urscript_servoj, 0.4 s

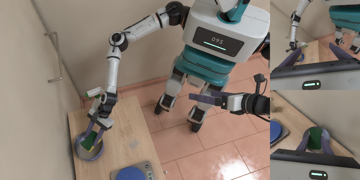R joints 68 43 -86 66 -135 42 54, 716 -362 110, 67 -11 -74, -16 -99 0, 50. L joints 71 36 -42 101 116 -92 109, 396 39 424, -22 -73 -65, -70 58 -42, 128. Torso joints 384. Camera 865 -33 1089, -46 -24 -86, -47 88 1
servoj([1.1903, 0.7419, -1.5050, 1.1548, -2.3557, 0.7280, 0.9365]) # right
rq_move(156) # right
servoj([1.2416, 0.6227, -0.7284, 1.7670, 2.0246, -1.6003, 1.8972]) # left
rq_move(0) # left
set_torso([0.384])

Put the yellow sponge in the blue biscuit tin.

servoj([1.1997, 0.6920, -1.4959, 1.0305, -2.3245, 0.7030, 0.8902]) # right
rq_move(159) # right
servoj([1.2408, 0.6228, -0.7279, 1.7663, 2.0255, -1.6005, 1.8961]) # left
